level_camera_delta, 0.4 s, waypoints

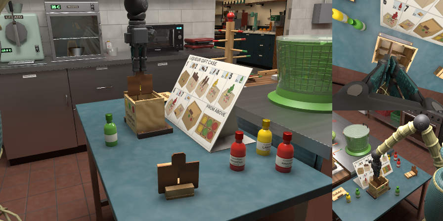R -109 173 1047, -1 100 1, 39 1 -92, 3. Base. Camera 417, -1 32 95, 100 2 0

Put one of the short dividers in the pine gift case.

R500570500500500500497 B500500500
